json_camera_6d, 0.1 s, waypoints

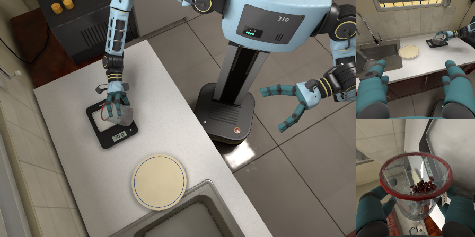R -241 -18 981, 14 99 -5, 18 2 98, 71, tips 19 -42 131, 19 45 131, -19 45 131, -19 -44 131. L 305 -30 760, -86 41 32, -27 -88 40, 112, tips 19 66 131, 19 -66 131, -19 -66 131, -19 66 131. Camera 1895, 0 -37 -93
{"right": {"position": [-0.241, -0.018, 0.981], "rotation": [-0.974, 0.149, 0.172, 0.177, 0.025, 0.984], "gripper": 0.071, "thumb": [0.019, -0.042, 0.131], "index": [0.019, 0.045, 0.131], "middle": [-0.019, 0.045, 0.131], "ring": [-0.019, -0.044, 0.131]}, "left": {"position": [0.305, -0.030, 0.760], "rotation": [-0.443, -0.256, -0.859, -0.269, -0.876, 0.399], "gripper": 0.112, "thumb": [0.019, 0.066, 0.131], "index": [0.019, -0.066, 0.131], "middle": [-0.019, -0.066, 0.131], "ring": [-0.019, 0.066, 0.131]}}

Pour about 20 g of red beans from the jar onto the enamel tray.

{"right": {"position": [-0.243, -0.020, 0.982], "rotation": [-0.957, 0.177, 0.230, 0.240, 0.039, 0.970], "gripper": 0.056, "thumb": [0.019, -0.024, 0.129], "index": [0.019, 0.016, 0.127], "middle": [-0.019, 0.015, 0.127], "ring": [-0.019, -0.015, 0.127]}, "left": {"position": [0.305, -0.030, 0.760], "rotation": [-0.442, -0.256, -0.860, -0.269, -0.876, 0.400], "gripper": 0.112, "thumb": [0.019, 0.066, 0.131], "index": [0.019, -0.066, 0.131], "middle": [-0.019, -0.066, 0.131], "ring": [-0.019, 0.066, 0.131]}}
